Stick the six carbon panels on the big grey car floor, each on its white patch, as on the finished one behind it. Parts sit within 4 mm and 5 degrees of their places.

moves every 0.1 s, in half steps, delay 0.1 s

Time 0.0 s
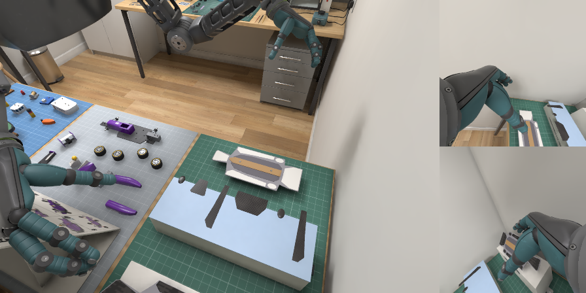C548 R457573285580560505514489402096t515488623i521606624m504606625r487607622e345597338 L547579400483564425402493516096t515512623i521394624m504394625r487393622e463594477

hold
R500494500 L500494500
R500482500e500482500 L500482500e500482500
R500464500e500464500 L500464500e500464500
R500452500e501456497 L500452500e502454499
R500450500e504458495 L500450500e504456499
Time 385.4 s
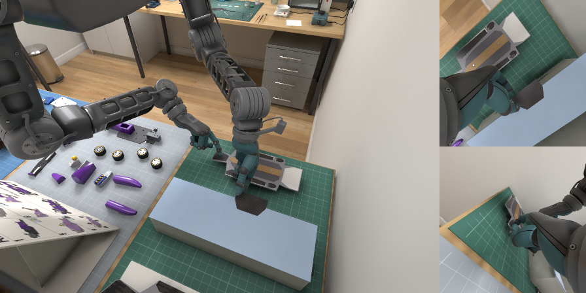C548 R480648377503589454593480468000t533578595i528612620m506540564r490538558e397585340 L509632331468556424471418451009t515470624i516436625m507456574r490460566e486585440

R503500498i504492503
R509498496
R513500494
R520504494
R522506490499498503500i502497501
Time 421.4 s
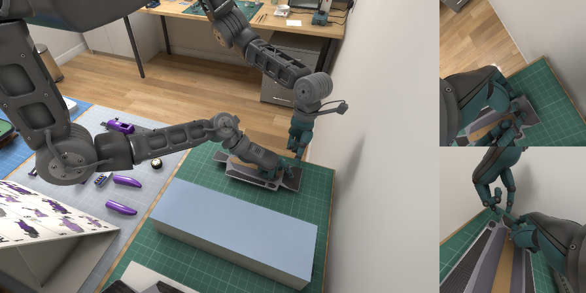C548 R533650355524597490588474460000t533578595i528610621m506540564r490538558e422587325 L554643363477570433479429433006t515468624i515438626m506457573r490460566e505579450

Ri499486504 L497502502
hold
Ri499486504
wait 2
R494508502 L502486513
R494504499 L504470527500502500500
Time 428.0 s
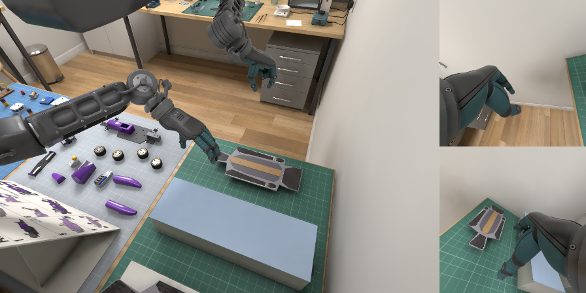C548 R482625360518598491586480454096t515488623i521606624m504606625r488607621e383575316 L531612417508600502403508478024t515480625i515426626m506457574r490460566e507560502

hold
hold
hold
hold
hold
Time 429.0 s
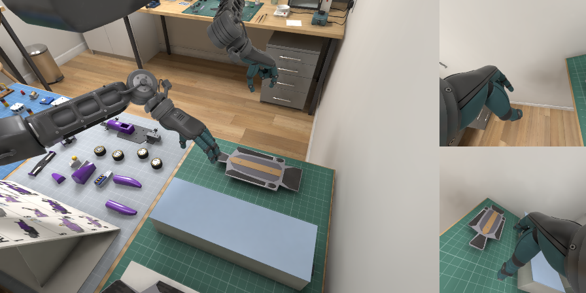C548 R482625360518598491586480454096t515488623i521606624m504606625r488607621e383575316 L531612417508600502403508478032t515486624i515421626m506457574r490460566e507560502

done
